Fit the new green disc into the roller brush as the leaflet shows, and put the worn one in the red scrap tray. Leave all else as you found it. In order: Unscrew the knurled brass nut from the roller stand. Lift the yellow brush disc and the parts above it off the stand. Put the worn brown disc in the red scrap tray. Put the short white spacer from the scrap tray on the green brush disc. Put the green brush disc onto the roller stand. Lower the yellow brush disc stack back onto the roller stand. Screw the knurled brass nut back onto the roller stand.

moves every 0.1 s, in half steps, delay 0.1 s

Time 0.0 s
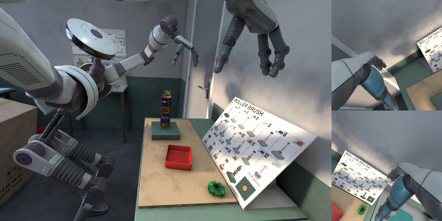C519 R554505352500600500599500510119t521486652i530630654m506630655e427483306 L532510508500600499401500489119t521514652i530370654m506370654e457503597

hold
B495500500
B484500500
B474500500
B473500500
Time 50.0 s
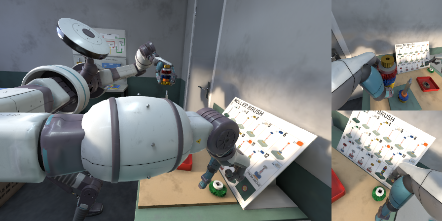C519 R554593347493599513596503529081t522489653i522626654m509554593e426532291 L503537482505585448401500489047t522476653i529408655m506408654e438530610

R503502498518494508500t500511500i500491500
R503502498524492509500t499511500i499490500
R504500500526492508500t499511500i499490500
R504502500526492508500i500490500
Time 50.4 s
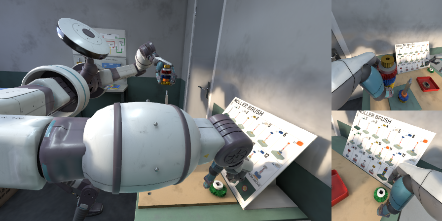C519 R554593347487596526594503535061t522503653i521615655m509554593e428532291 L503537482505585448401500489047t522476653i529408655m506408654e438530610

R504502500526492508500t500507500i500490500
R504502500526494508500t500505500i500496500
R503504498526494508500t500504500i500497500e519516505
R503506498522494506500t500503500i500497500m500500499
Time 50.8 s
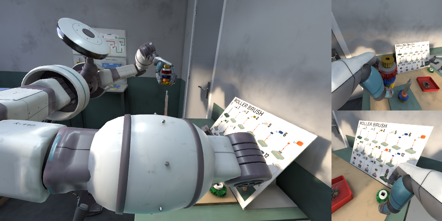C519 R555593348479588544591501541048t521512653i521605655m509554593e432534293 L503537482506585448401500489047t522476653i529408655m506408654e438530610

R503512501517494506500t500501500i500499500m500500501
R500516504512496505500t500502500i500498500m500501500
R497528506508498502500t501500500i500501500m500500501
R496536505t501500500
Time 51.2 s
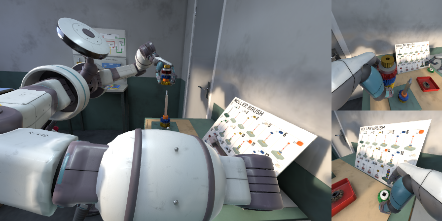C519 R555596349475583551590500544045t521513653i521603655m509554593e435536294 L503537482505585448401500489047t522476653i529408655m506408654e438530610

R496538505t500499500
R496532505
R498522504
R499510503
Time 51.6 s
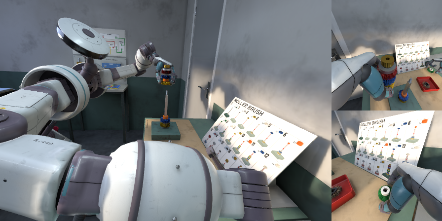C519 R554604350475582552590500544046t522513653i521604655m509554593e436538294 L503537482505585448401500489047t522476653i529408655m506408654e438530610

hold
R500502500 Lt503464489i500524494
hold
hold
Rt500504500i500497500
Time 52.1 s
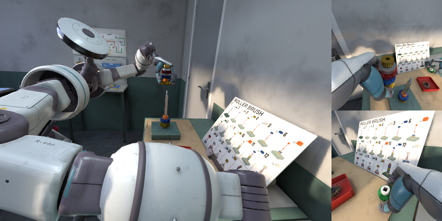C519 R554604350475582551590500544046t521513653i521604655m509554593e436538294 L503537482505585448401500489047t521476653i530408655m506408654e438530610

Rt500506500i500495500 Lt503463489m501514495
hold
Rt500504500i500495500
Rt500504500i500495500
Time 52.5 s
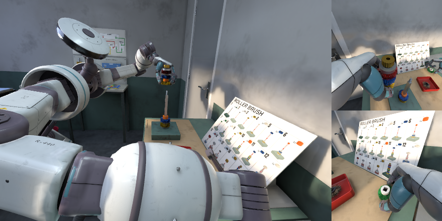C519 R554604350475582551590500544039t522518653i521599655m509554593e436538294 L503537482505585448401500489047t521476653i530408655m506408654e438530610

Ri500495500 Lt503461489i499525494
Rt500503500i501495500
Rt500503500i501495500
Rt500499500i500499500
Rt500506499i500493499m500500498
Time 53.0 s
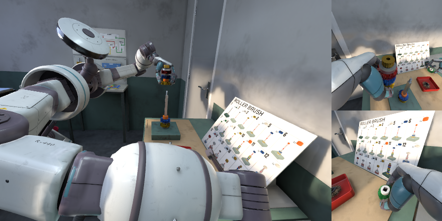C519 R554604350475582551590500544033t522520653i522593655m509554593e436538294 L503537482505585448401500489047t521476653i529409655m506408654e438530610

Rt501514498i502487498m500499496
Rt501520497i502481496
R498494501t501518497m500500496
R498486501t501520497i502481496m500500496 Lt504462489i500524494
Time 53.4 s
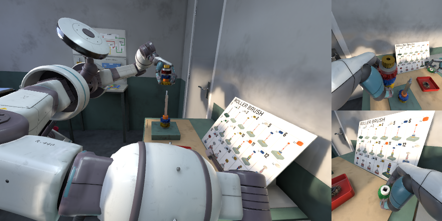C519 R554604350475582551590500544030t522522653i522592654m509553589e436538294 L503537482505585448401500489047t521476653i529409655m506408654e438530610

R498472501m500500496
R498456504m500500496
R493442511m500500496
R486436524500502500500
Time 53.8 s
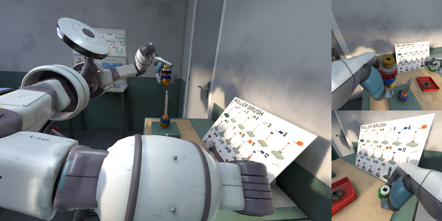C519 R553596351476582552590500543030t522522653i522592654m509554584e434536293 L503537482505585448401500489047t521476653i530409655m506408654e438530610

R478438541501504502500m500500496
R468444556501504502500
R461448567500504500500
R457446577500504500500m500502498
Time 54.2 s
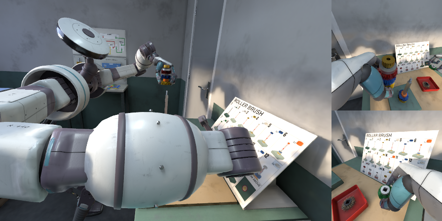C519 R548585360476582552591500541030t522522653i522592654m509554580e430535292 L503537482505585448401500489047t521476653i530409655m506408654e438530610

R454446580500506500500
R454446580502506499500
R454446580503506501500
R456444579501506502500
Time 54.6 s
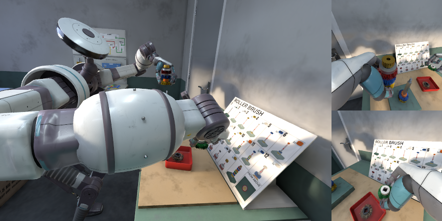C519 R538573379479582553593500536031t522522653i522592654m509556579e423534290 L503537482505585448401500489047t521476653i530409655m506408654e438530610

R454444580500506500500
R454446580502504499500e501494502
R454446580503504501500
R454448580501506502500 Lt505462489m500514496
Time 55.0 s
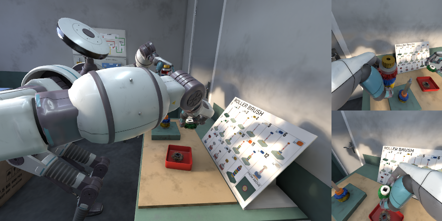C519 R529561395481582554595500533031t522522653i522592654m509556579e422532290 L503537482505585448401500489047t521476653i530409655m506408654e438530610

R454444580500506500500
R454446580500506500500
R454446580
R454446580503504501500
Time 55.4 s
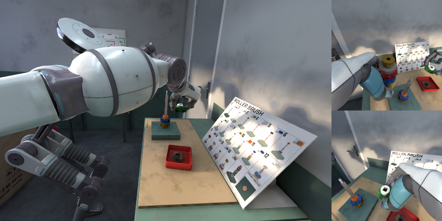C519 R520550412484582555596500528031t522522653i522592654m509556579e425525292 L503537482505585448401500489047t521476653i530409655m506408654e438530610

R457448581503506501500e528460520
R462452581
R469462577500502500500
R476470565
